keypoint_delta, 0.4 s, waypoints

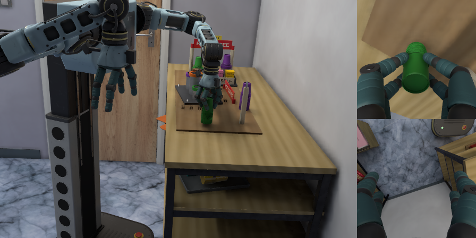R -140 311 866, 0 100 0, 35 0 94, 112, tips 19 -66 131, 19 66 131, -19 66 131, -19 -66 131. L 151 521 1413, 0 100 0, 81 0 58, 20, tips 19 17 130, 19 -19 130, -19 -19 130, -19 17 130. Base. Camera 619, 2 39 92, 100 -6 0

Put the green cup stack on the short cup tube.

R500500500t500500500i500500500m500500500r500500500 L494454576488499492512499510t500494497i500511496m500511496r500489496 B500500500
